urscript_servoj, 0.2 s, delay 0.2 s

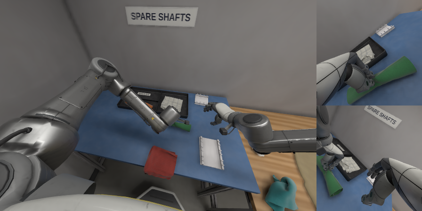R joints 83 76 -120 136 -14 -50 114, 546 -185 173, 31 12 -94, 87 35 34, 60, tips 12 13 134, 25 89 135, 7 89 136, -11 90 132. L joints 83 33 -113 118 28 -74 126, 567 8 45, 3 0 -100, -100 1 -3, 0, tips 17 -38 134, 25 -51 135, 9 -52 135, -12 -62 130. Torso joints 837. Base. Head 12 46. Camera 134 15 636, 68 15 -72, 21 -98 0
servoj([1.4539, 1.3217, -2.0947, 2.3779, -0.2377, -0.8640, 1.9919]) # right
rq_move(108) # right
set_thumb([0.012, 0.013, 0.134]) # right
set_index([0.025, 0.089, 0.135]) # right
set_middle([0.007, 0.089, 0.136]) # right
set_ring([-0.011, 0.090, 0.132]) # right
servoj([1.4548, 0.5786, -1.9701, 2.0550, 0.4826, -1.2855, 2.1905]) # left
rq_move(255) # left
set_thumb([0.017, -0.038, 0.134]) # left
set_index([0.025, -0.051, 0.135]) # left
set_middle([0.009, -0.052, 0.135]) # left
set_ring([-0.012, -0.062, 0.130]) # left
set_torso([0.837])
set_base([0.000, 0.000, 0.0000])
set_head([0.2094, 0.8018])

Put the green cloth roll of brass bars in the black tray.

servoj([1.4539, 1.3214, -2.0945, 2.3770, -0.2374, -0.8632, 1.9920]) # right
rq_move(106) # right
set_thumb([0.013, 0.013, 0.134]) # right
set_index([0.025, 0.088, 0.136]) # right
servoj([1.4490, 0.5760, -1.9713, 2.0470, 0.4770, -1.2824, 2.1898]) # left
set_thumb([0.017, -0.048, 0.129]) # left
set_index([0.025, -0.055, 0.134]) # left
set_middle([0.007, -0.060, 0.135]) # left
set_ring([-0.012, -0.072, 0.132]) # left
